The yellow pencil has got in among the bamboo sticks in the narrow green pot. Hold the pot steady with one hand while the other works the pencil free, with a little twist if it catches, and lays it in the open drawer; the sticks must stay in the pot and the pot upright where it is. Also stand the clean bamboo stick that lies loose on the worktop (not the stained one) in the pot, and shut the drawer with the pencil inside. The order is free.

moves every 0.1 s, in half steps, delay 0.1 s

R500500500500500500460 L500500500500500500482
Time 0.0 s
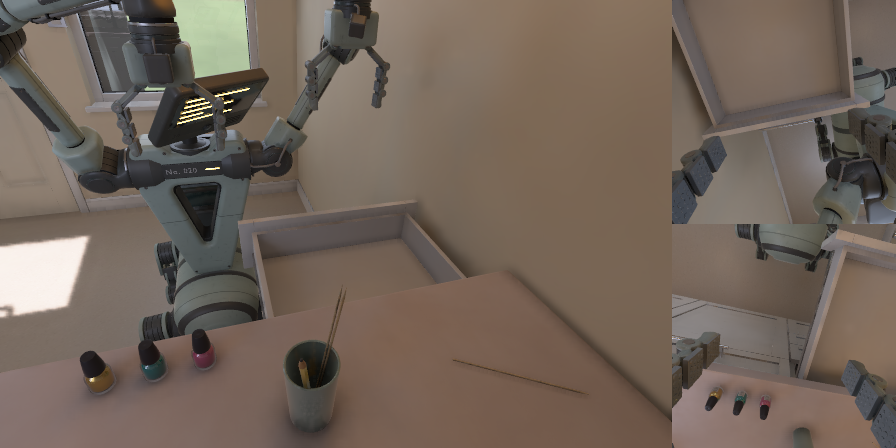C534 R434556385500600500595500530116e355519406 L503544419500600500405500470116e502523494

R509504483497498495460 L500508480494504501500e518508491
R525508460490496488460 L499520449487512506500e543524477
R542514434483492481500 L500534417478518508500e560536462
R553518416476490475460 L498544394472522511500e560540458
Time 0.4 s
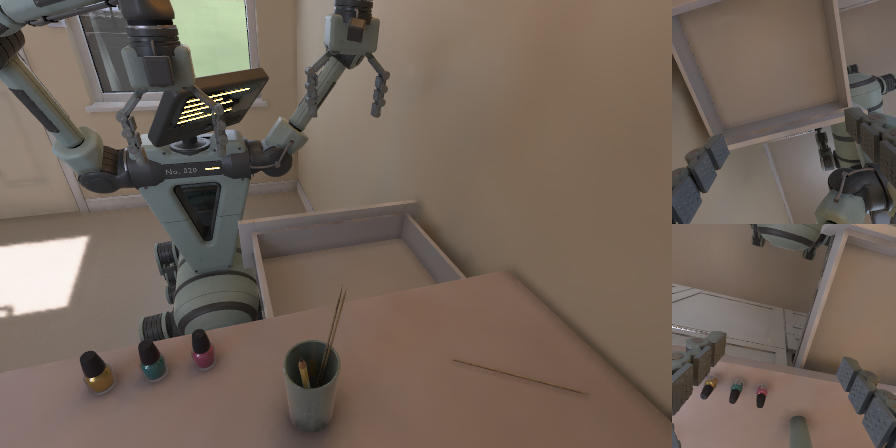C534 R439558377509599493594494534096e355520404 L503548409497600491403495478101e509527489

R559518407472490473460 L496546384468526511500e559544455
R561518405472490473460 L496546382464526508500e550542458
R561518405472488473460 L496546382464526508500
R559518405470488472472 L496546382462526508500
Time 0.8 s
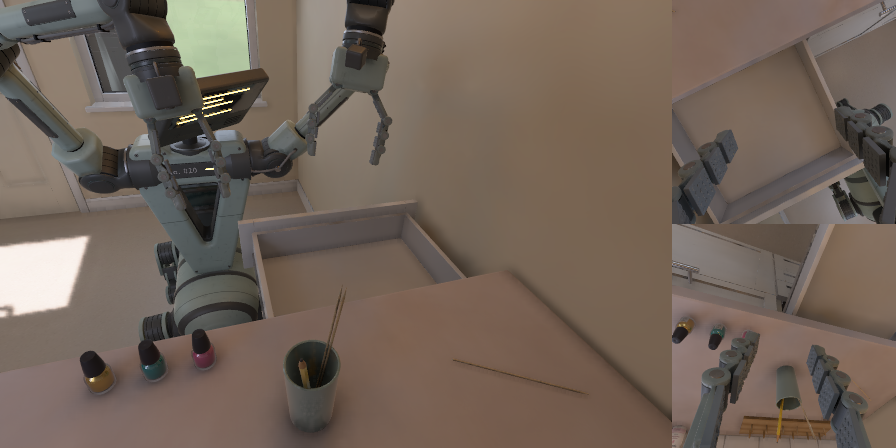C534 R453562356529592475588484544037e356524397 L502559383486594469401485500098e520536479

R559518405468490472500e499518473 L497546380462524506500
R561518405468490472500e504518474 L496544382461524503500
R559516407470490474500e509522471 L498544382459522501500
R559516405470492474500 L499546380459520501500
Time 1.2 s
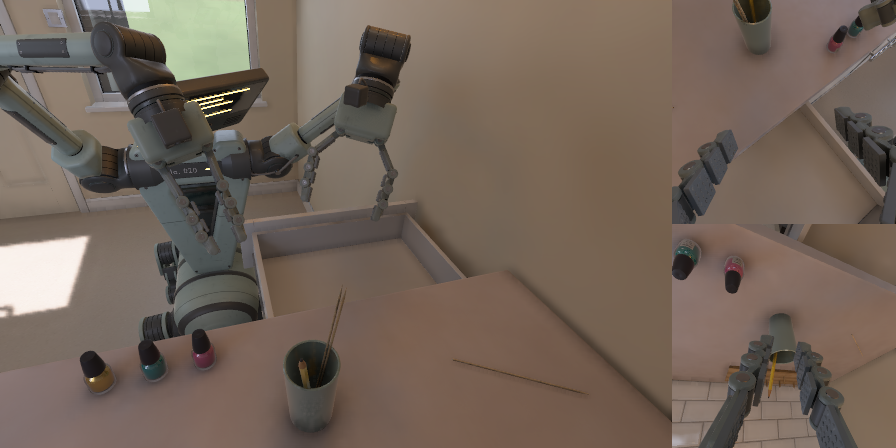C534 R466566335549577459581478555024e357529391 L501569356475581447404486523098e526543470

R561516405468492474500 L497546380460520499500
R559518407466492476500 L498544382460520497500
R551514420471494479500 L498540394462516497500
R539510440479496482500e525518486 L499534414468512498500
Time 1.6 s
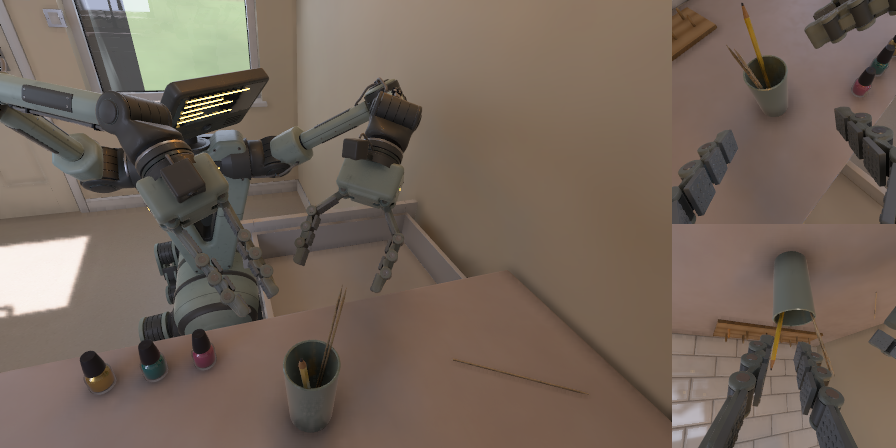C534 R478570315563557447574479564024e363536383 L501579331467564431408495539098e529552457

R524506466486498489500 L499520445478508498500
R508500487 L500506478
R500498498498500498500
hold
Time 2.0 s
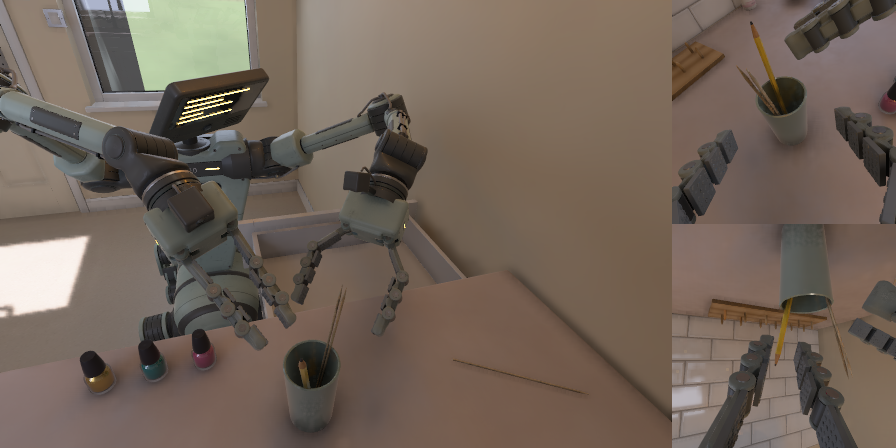C534 R481571310566550444572479566024e365537382 L500581324465558426410500543098e530556453

hold
R512508490 L497508493
R529522475498500498500 L493516483
R539534462499500496500 L487528469
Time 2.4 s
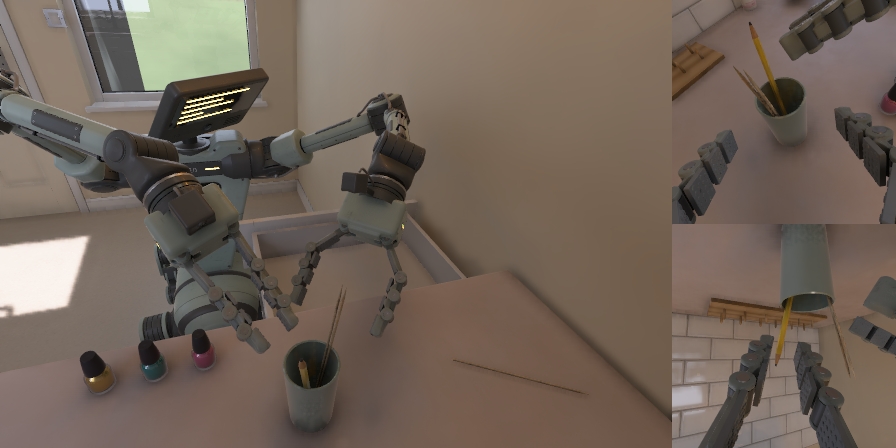C534 R484573307566549444572479566024e368540381 L500583322465558426410500543098e530556451

R541534461501500496500 L484536463498500502500
R529522473501500496500 L483538460
R512510488 L481538460
R500498498 L484532467
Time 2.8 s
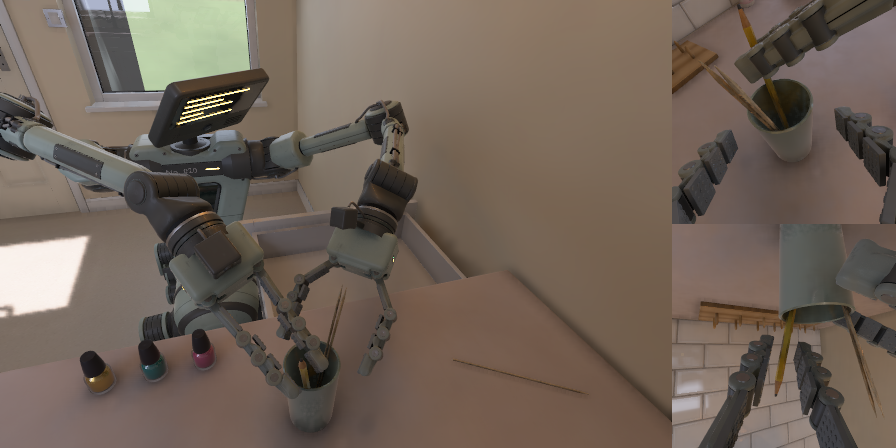C534 R491578301568548444571477566024e375547377 L496591313464557426410500543098e527559443

L488524474
L495516485
hold
L500500500
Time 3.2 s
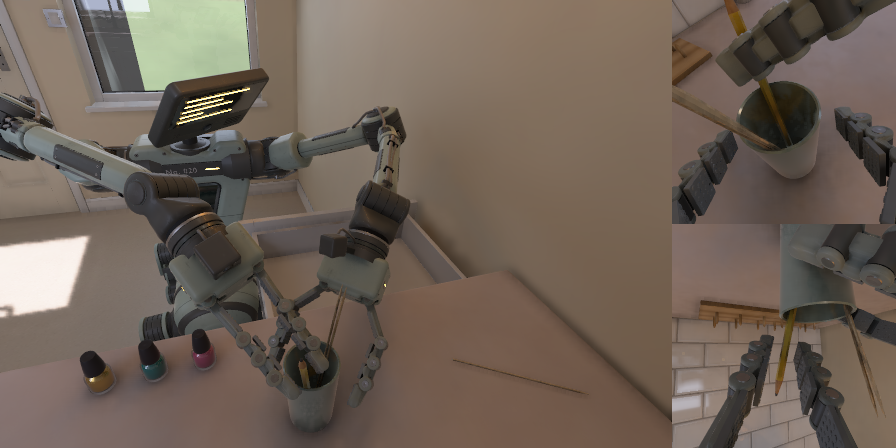C534 R491578301568548444571477566024e375547377 L494595309465557426410500543098e526560439

hold
R500500500500500500476 L500500500500500500460
L500500500500500500460
L500500500500500500460
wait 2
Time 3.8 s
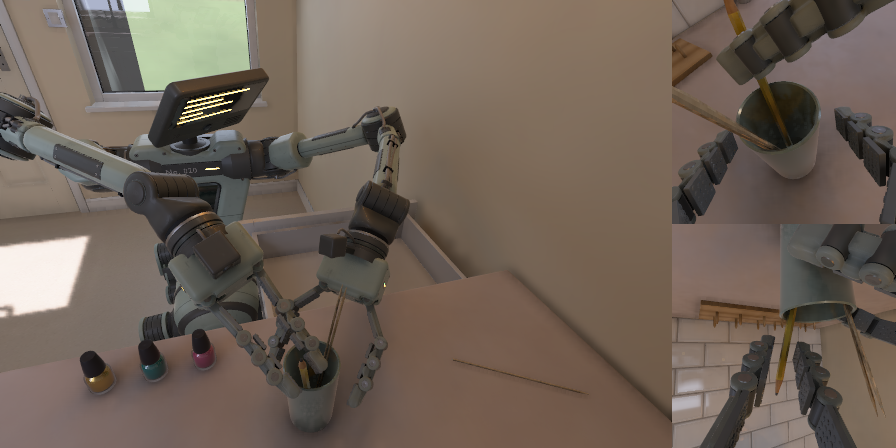C534 R490578301568548444571477566012e375547377 L494595309465557426410500543092e526560439

L500500500500500500463
hold
hold
hold
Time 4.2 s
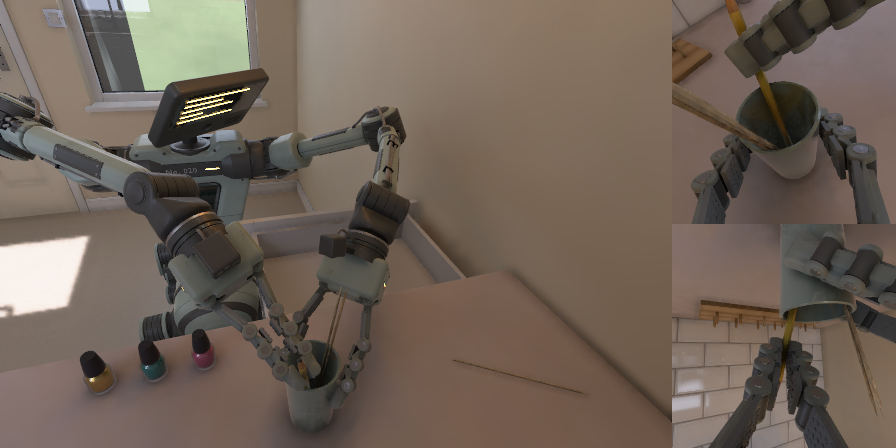C534 R491578301568548444571477566005e375547377 L494595309465557426410500543061e526560439

hold
R499478494 L500500500500500500493
R498456487
R495436483 L500500500500500500504
R496426479
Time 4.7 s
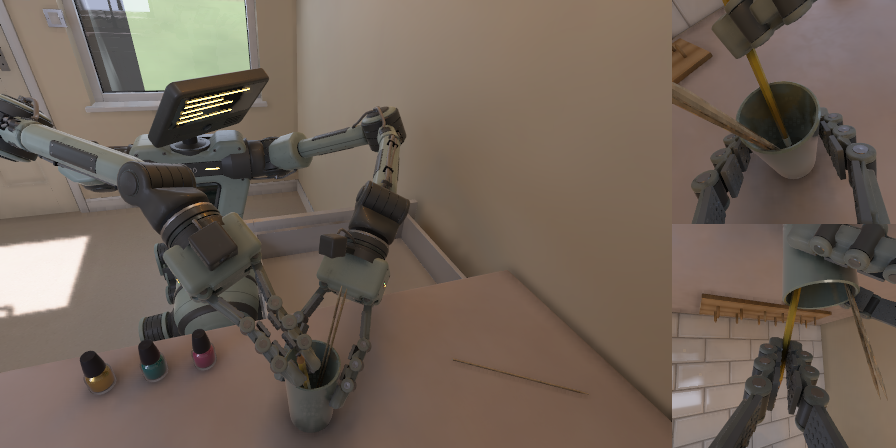C534 R490571300567548444571477566005e376548376 L494595309465557426410500543061e526560439

R496418477
R496420477
R497436481
R498456486
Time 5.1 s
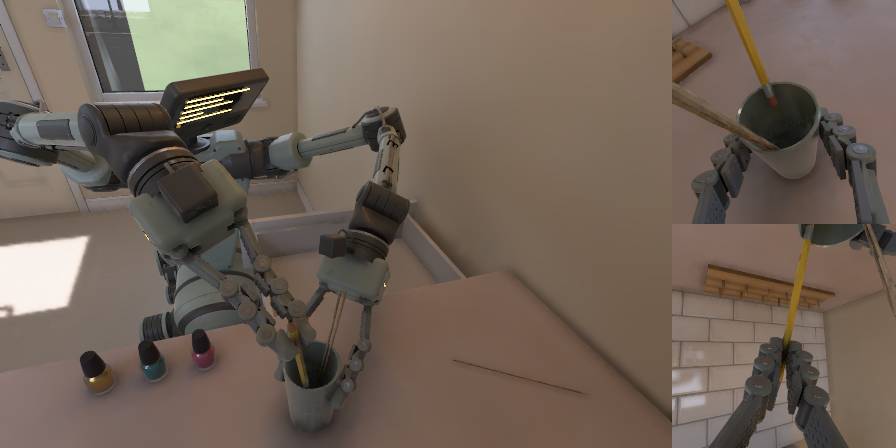C534 R489554295568548444571477566005e384550378 L494595309465557426410500543061e526560439

R499476492
hold
hold
hold
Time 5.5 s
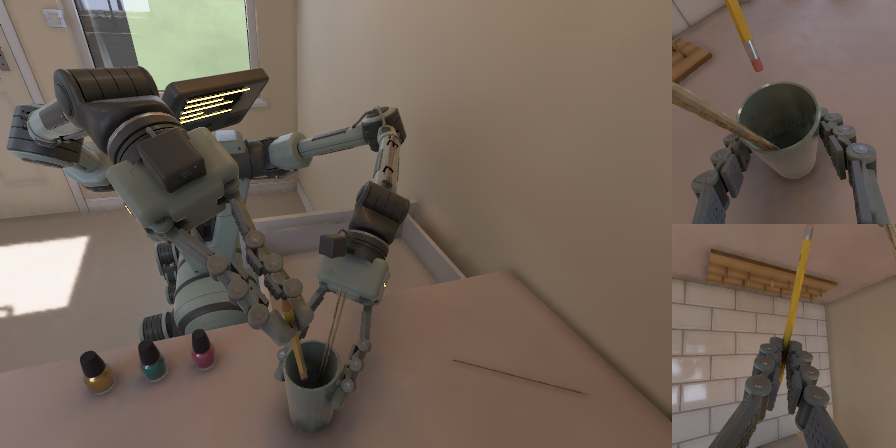C534 R489549293568548444571477566005e386550379 L494595309465557426410500543061e526560439

R481480515 L500500500500500500529
R459458535
R443448561504502499500e418434518
R445464582514502500500e418436530
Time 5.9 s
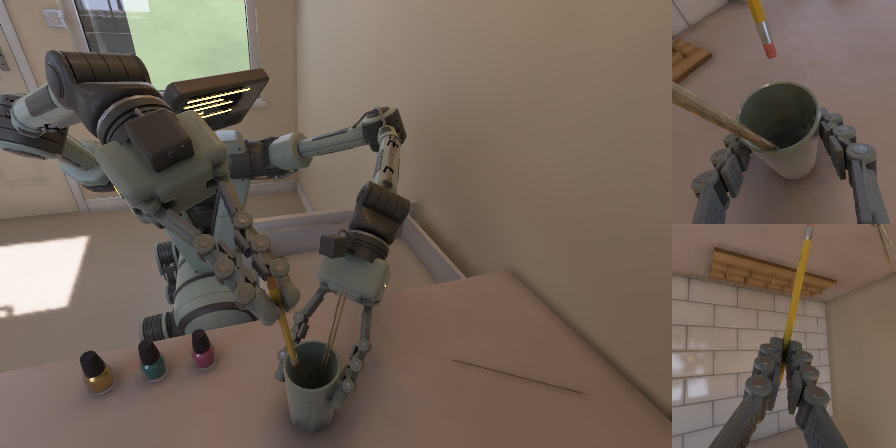C534 R483543299568547443572477566005e374541381 L494595309465557426410500543061e526560439

R467506596526504503500e436452527
R492548602534504502500e460470519 L502496502
R509574601538504503500e475482516 L509486518
R511580599540506503500 L516468535
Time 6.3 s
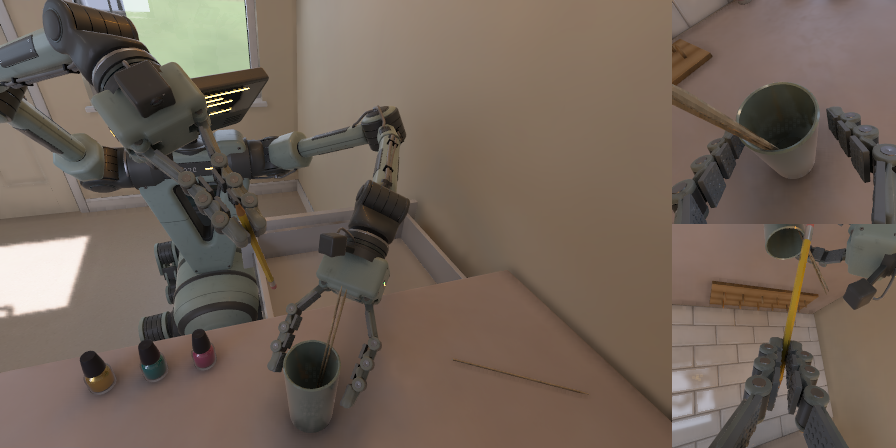C534 R477547320566558451574465558005e363533386 L494594310465557426410500543090e527560441

R513578600540508503500 L526450551
R513580600540508505500 L532442562501500496500
R513580600539508507500 L542446560500504480500
R513578600539510507500e512492510 L548456549497508461500
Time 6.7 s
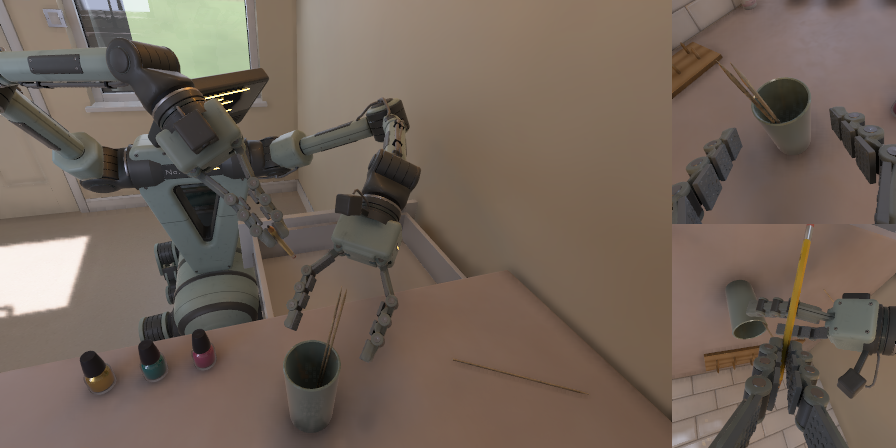C534 R480565342561572467578452540005e362531388 L501583322467558425410503543090e530556453

R511578599537512507500e516492511 L550476529495510446500
R511578597537510509500e519498505 L551496511495512436500
R513580598537510511500 L549506500498514431500
R513578598535512510500 L547506500502514431500
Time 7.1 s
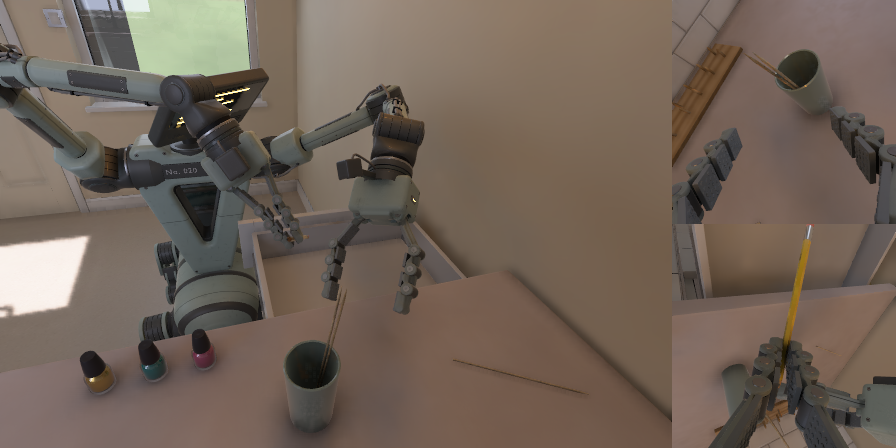C534 R483582364555582484583448518005e366530390 L512579327487565425424542549090e528550457

R511578599534514512500 L546506502506516432500
R510578595534514514500e540504505 L548510502510516433500
R512584592532514514500e544508506 L549514500514514433500
R511588585529512511500e545516500 L546514502515516436500e484488485
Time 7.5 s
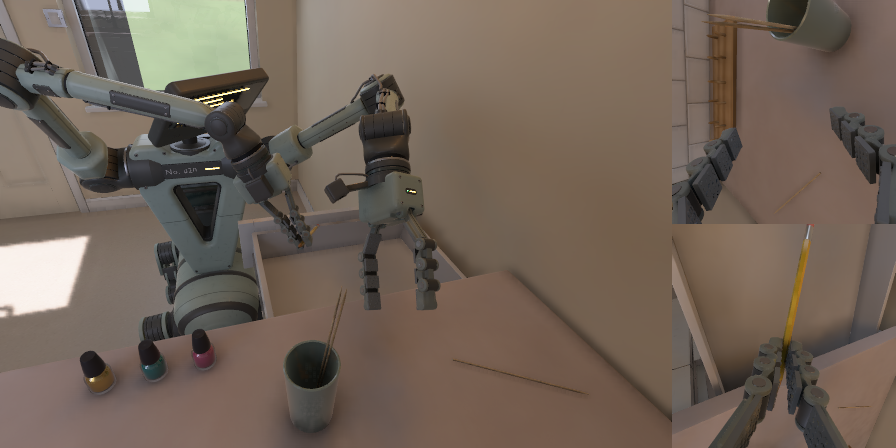C534 R485600386545589501589455496005e375531391 L523581328513569429461570560090e524545455

R508598568523510510500e542524491 L546516502521516437500e494504479
R506608550517508507500e541528487 L548520502525514437500e495508473
R502610525510504504500e537530486 L547522500529514440500e497510471
R501606508504500501500e535532486 L546522502531516440500e499516469
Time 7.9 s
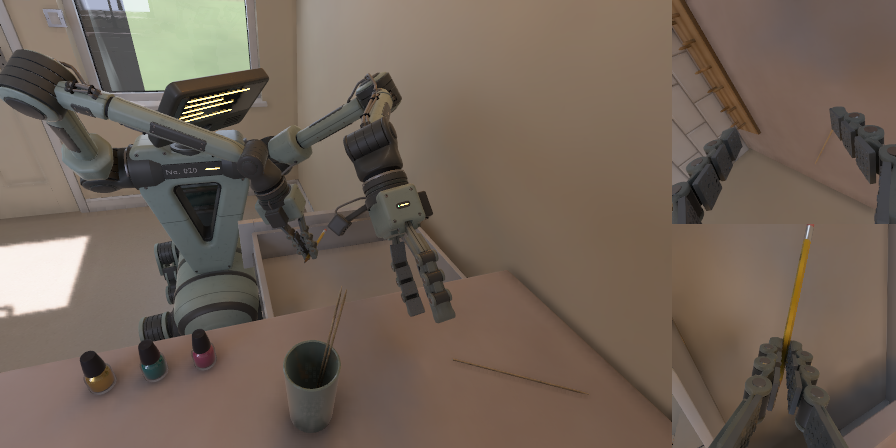C534 R487623400540591512591463482005e385537389 L533585328539567437505567575090e523546450

R500586500 L546524502534514443500e494512466
R500566500 L546528504538512446500e490512462
R498542498 L546528504542512446500e489514459
R498528500 L544528504543510451500e489516459
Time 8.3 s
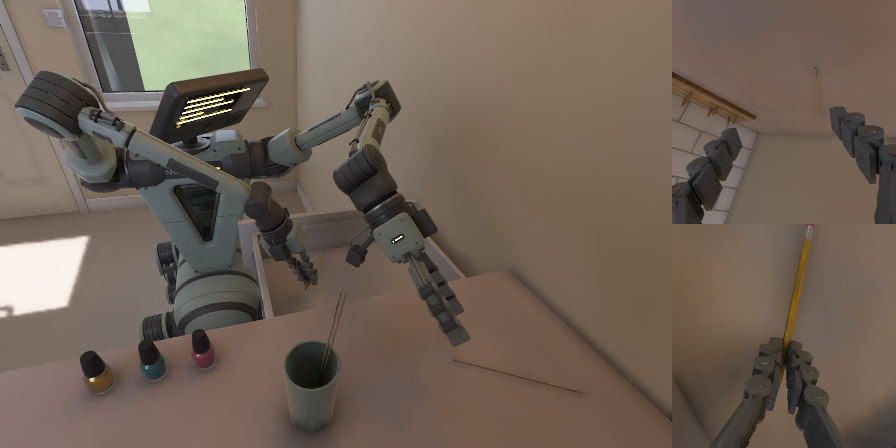C534 R487641400540591513591463482005e390542387 L544591329561561450537534587090e521549442

R500512500 L536522502536508460500e493518468
L524516502523506472500e496512479
L514508502513502484500e498506489
Le499502496
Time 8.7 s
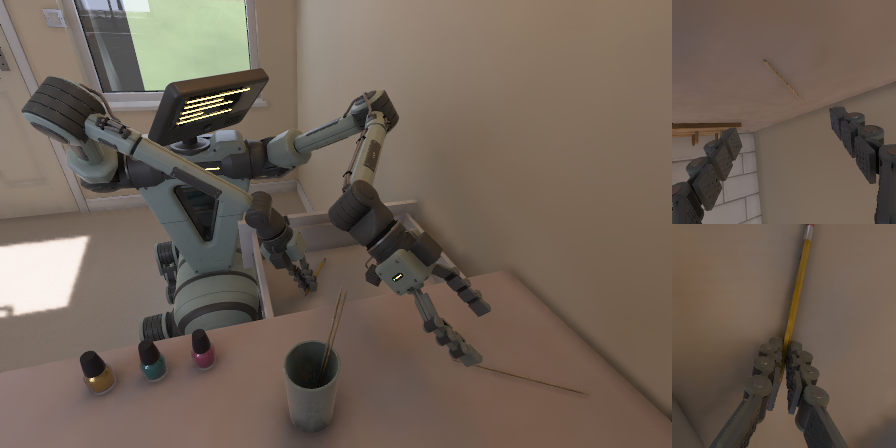C534 R487644400540591512591463482005e391543387 L551595329575553460547501588090e520552437

hold
hold
R500500500500500500514 L500500500498500502460
L500500500500500502460
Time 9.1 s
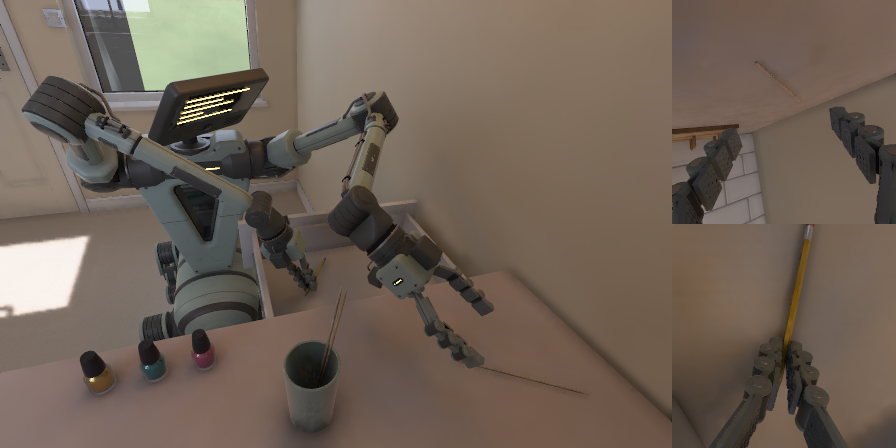C534 R487643400540591512591463482005e391543387 L551595329575553461547500588090e520552437

L500500500500500500460
L500500500500500500460
L500500500500500500460
L500500500500500500460
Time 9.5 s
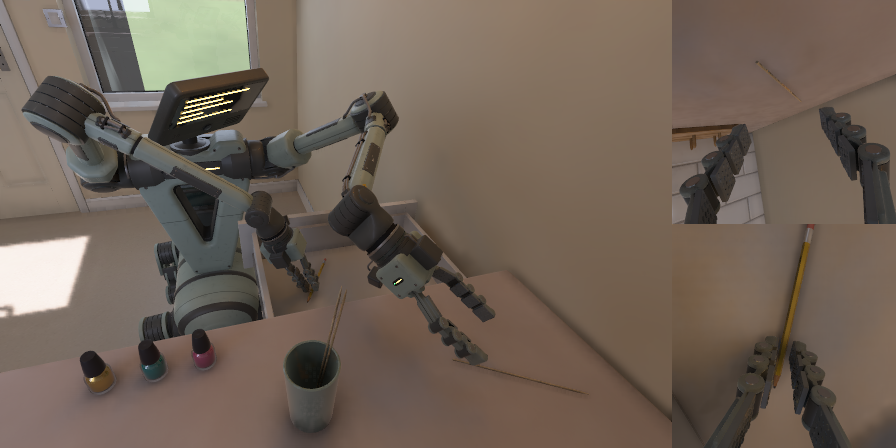C534 R487644400540591512591463482020e391543387 L551595329575553461547500588059e520552437

L500500500500500500468
hold
hold
hold
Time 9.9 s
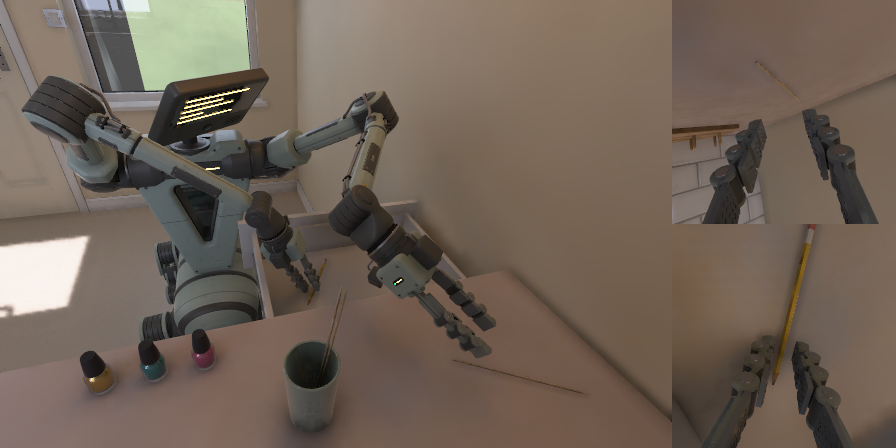C534 R487644400540591512591463482020e391543387 L551595329575553461547500588028e520552437

hold
hold
hold
hold
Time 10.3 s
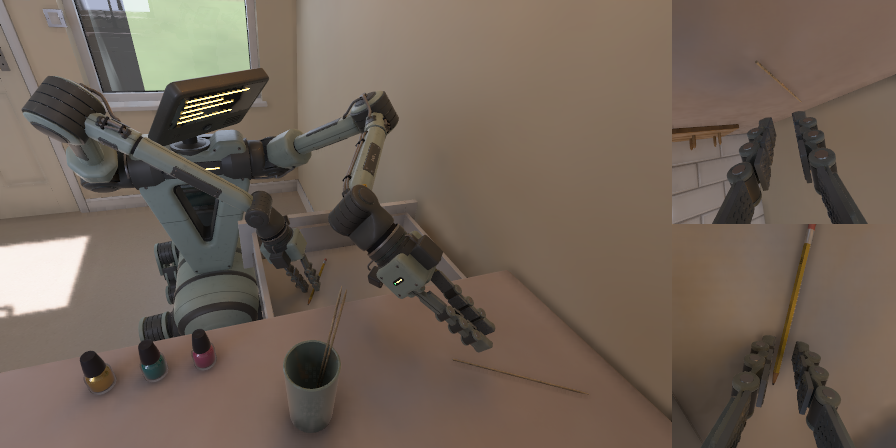C534 R487644400540591512591463482020e391543387 L551595329575553461547500588020e520552437

hold
R498476500 L505518495
R494450497 L512536490500502500500
R483428493505504497500 L514548490
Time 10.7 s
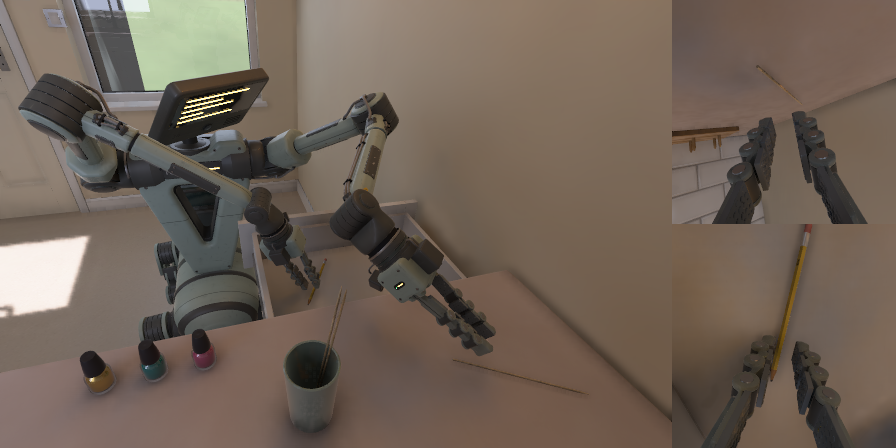C534 R487638400540591512591463482020e388541387 L553599328575553460547500588020e520554436

R471416491512506492500 L512550492
R450414483519512487500 L505536495
R436420481525516482500 L502522498
R442436484523514484500e391508471 L500508500
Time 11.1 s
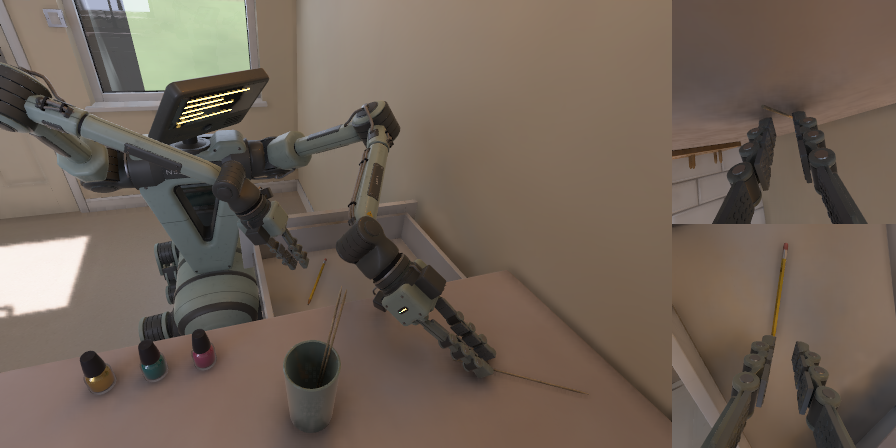C534 R476619397550584520585457469020e366538382 L554607327575553460547500588020e521557434

R460458487518510489500e424510483
R481480493511504494500e461508491
Re489506496 L500504500
hold
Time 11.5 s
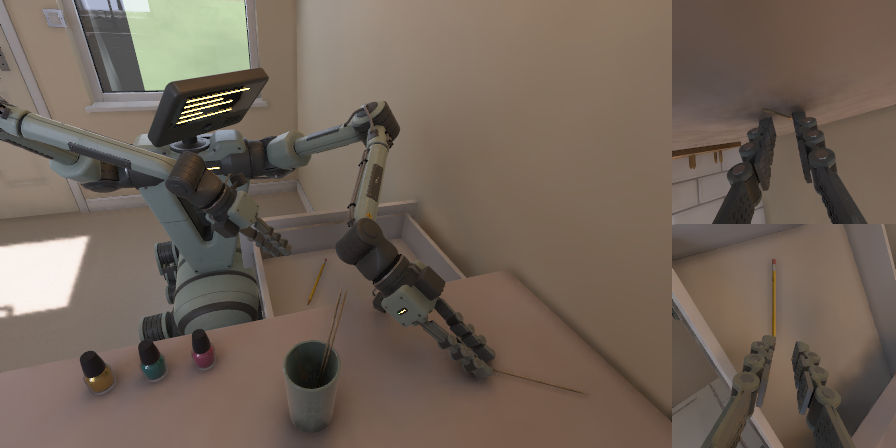C534 R470613395556579525581455462020e355539380 L554607327575553460547500588020e521557434

hold
hold
hold
L500504500500502500490
L500504500500502500490
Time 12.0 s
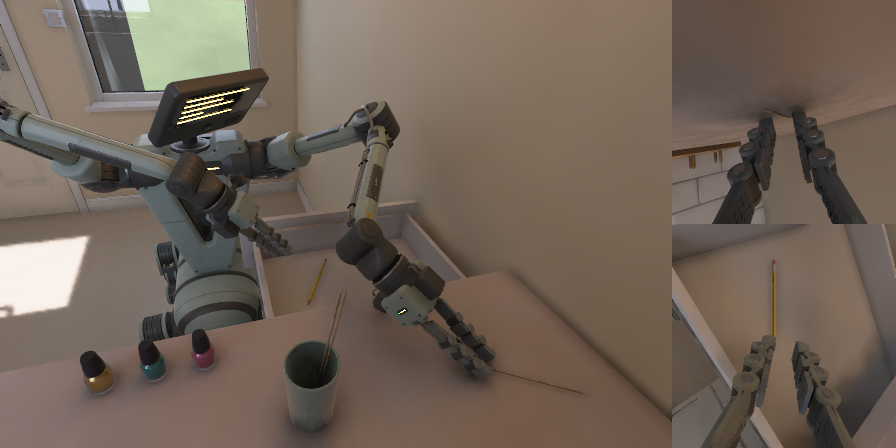C534 R471613395556579525581455462020e355540379 L554607327575552459548500588020e521557434

L500504500500500502490
hold
L500504498502500502483
hold
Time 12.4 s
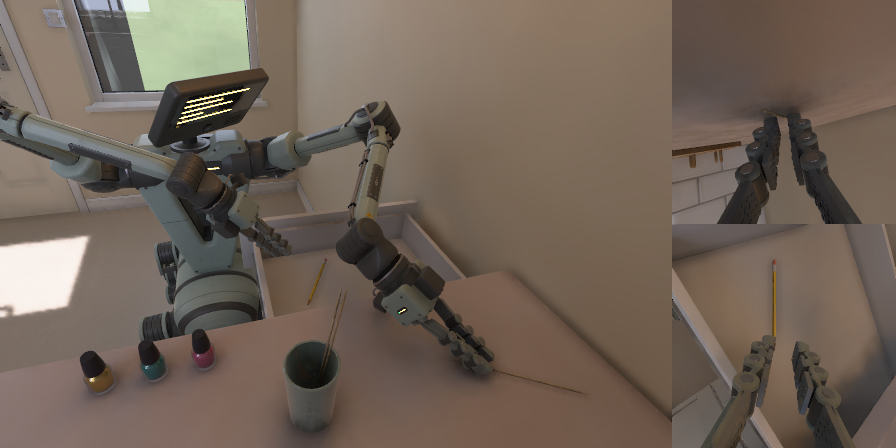C534 R471613395556579525581455462020e355540379 L554607327575553460548500588010e521557434

L500504498500500500500
hold
hold
hold
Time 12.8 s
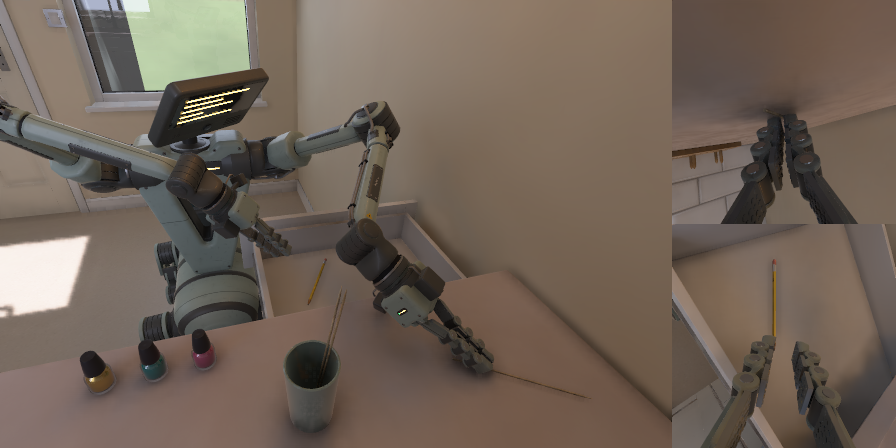C534 R471613395556579525581455462020e355540379 L554607327575552459548500588002e521557434

hold
hold
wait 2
R500496500 L500498500
R500482500e500482500 L500486500e502484500
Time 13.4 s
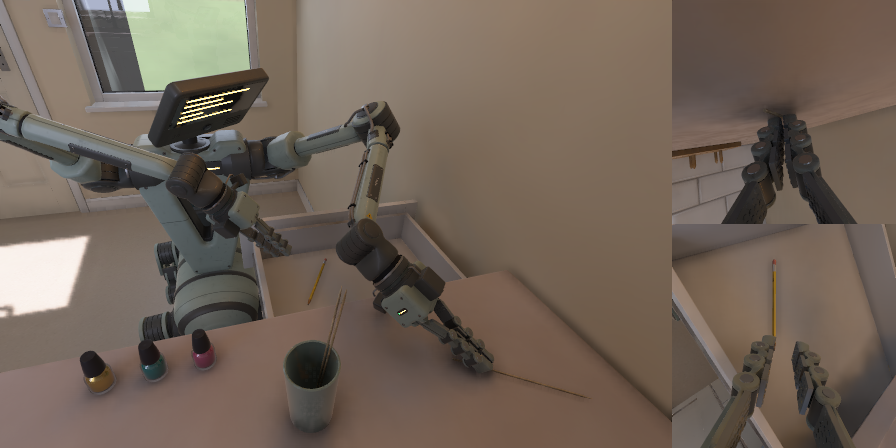C534 R471613395556579525581455462020e355539380 L554607327575553459548500588002e521557434

R500466500e500464500 L500466500e502466500
R500454500e500456500 L500452502e502456502
R498452500e498458502 L500450502e500456502
R500454498e498458502 L500454500e500458502
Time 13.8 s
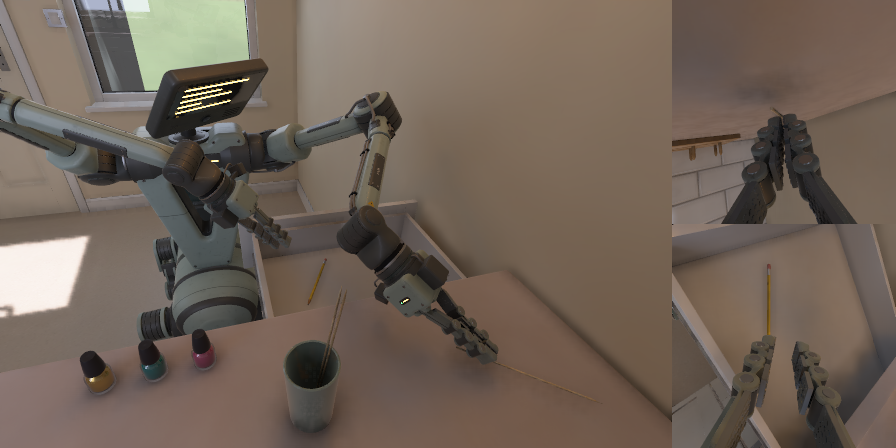C534 R471605395556579525581455462020e355531380 L554599327575553460548500588002e521548434

R500464500e502460500 L500462500e500462498
R500480500e505468497 L500478500e502470498
Re502488498
hold
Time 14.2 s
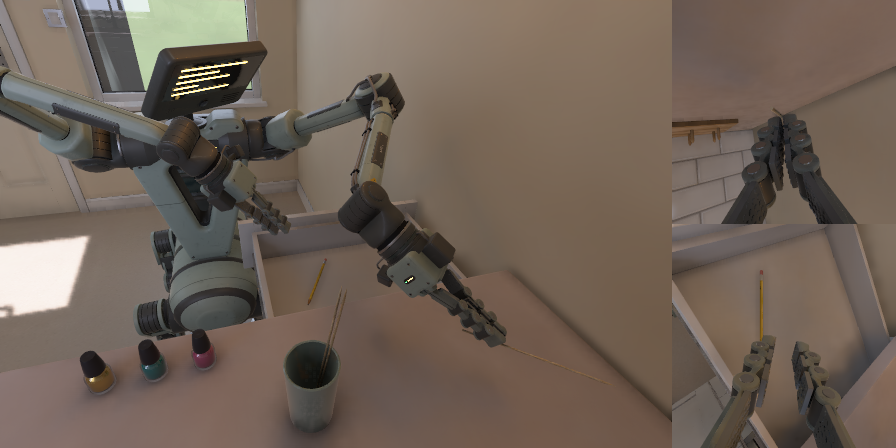C534 R471598395556579525581455462020e355524380 L554592327575553460548500588002e521542434

R500500500
hold
hold
R476518498511504494480 L478480508486494512500
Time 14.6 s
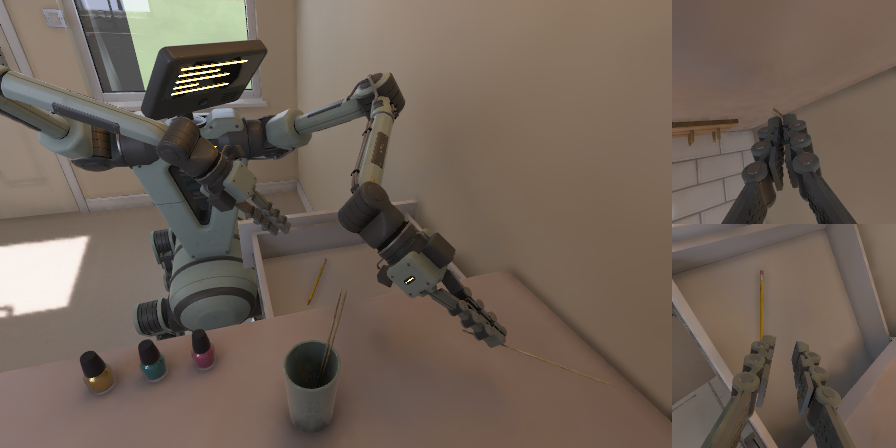C534 R471598395556579525581455462020e355525380 L554593327575553460548500588002e521542434

R450538497524510488500 L454458520471490527500
R423554497535514484500 L432436531459486537500
R413564497542516479500 L422426537451480546500
R409570498545516477500 L419426535451478550500
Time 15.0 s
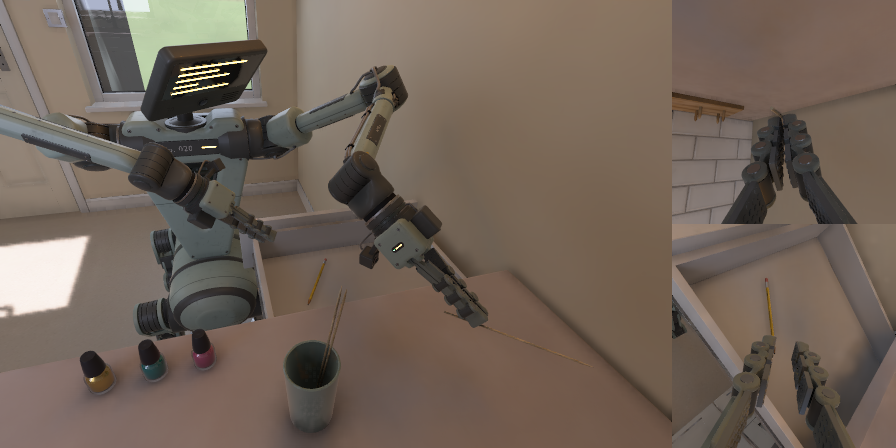C534 R458608395566567535572457446011e333544370 L543582332566557452536532587002e525538446

R408570504546514480500 L418428530454476555500
R415570524546514480500 L418434526455476557500e512496535
R425572546546512482500 L421436523457476558500e510498526
R442566567541508485500 L424442519461474560500e505496519
